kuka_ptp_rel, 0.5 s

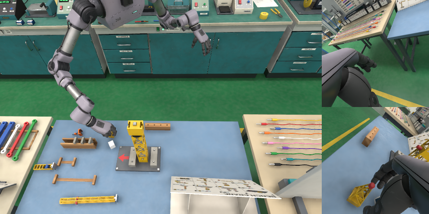R joints -11 47 92 76 -54 -52, 393 -464 784, 0 0 -100, 75 66 0, 45, tips 15 17 124, 23 77 125, 5 77 125, -11 40 66, -27 38 59. L joints -11 28 138 19 -87 20, 396 329 968, 0 0 -100, -100 0 0, 96, tips 15 12 123, 26 -105 124, 5 -106 125, -16 -106 122, -40 -102 103. Torso joints 494. Base. Camera 1083 -616 1802, -48 40 -79, 68 74 -4

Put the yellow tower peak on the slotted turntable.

R: PTP_REL {A1 1.60, A2 -6.03, A3 -5.17, A4 -3.52, A5 0.23, A6 -4.96}
R: GRIP(32.0)
R: SET_thumb({thumb_x 0.0, thumb_y 7.9, thumb_z 0.0})
R: SET_index({index_x -1.1, index_y -7.0, index_z 0.2})
R: SET_middle({middle_x 0.0, middle_y -7.8, middle_z -0.1})
L: PTP_REL {A1 0.05, A2 -0.13, A3 -0.02, A4 -0.06, A5 -0.04, A6 -0.09}
